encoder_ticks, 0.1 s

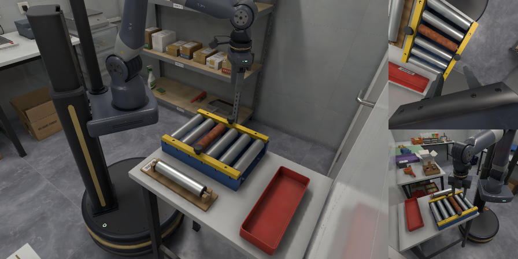R joints 45 27 76 0 77 148, 384 -326 1027, 1 -1 -100, 23 97 -1, 50. Torso joints 460. Base. Camera -48 -989 1430, 31 73 -61, 93 -38 1
2563,2351,2916,2048,2919,3729,50,460,0,0,2048

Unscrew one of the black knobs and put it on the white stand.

2544,2383,2991,2046,2812,3865,50,460,0,0,2048
